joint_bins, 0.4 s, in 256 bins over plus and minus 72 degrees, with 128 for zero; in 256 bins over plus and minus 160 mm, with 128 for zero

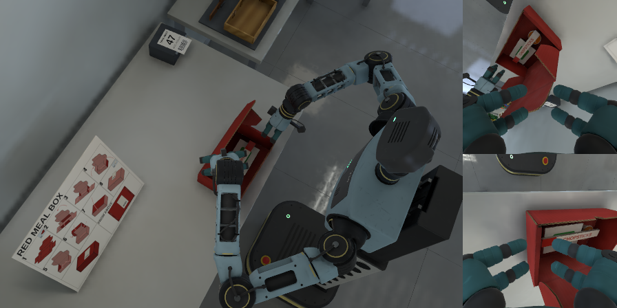R joints 30 59 -55 125 60 -69 -34, 390 -143 96, 16 33 -93, -3 94 33, 30, tips 19 -24 109, 19 23 109, -19 23 109, -19 -23 109. L joints 67 52 -55 119 86 -82 -79, 462 108 302, 23 -43 -87, 78 62 -10, 32, tips 19 24 109, 19 -24 109, -19 -24 109, -19 24 109. Torso joints 740. Base. Camera 327 604 1594, 9 -38 -92, -87 -47 11

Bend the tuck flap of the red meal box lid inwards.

123 123 122 118 118 135 127 32 128 134 125 128 119 124 128 119 124 128 137 124 146 102 107 134 93 109 124 79 128 129 129 128 127 129 128 127 129 128 129 129 128 128 128 128
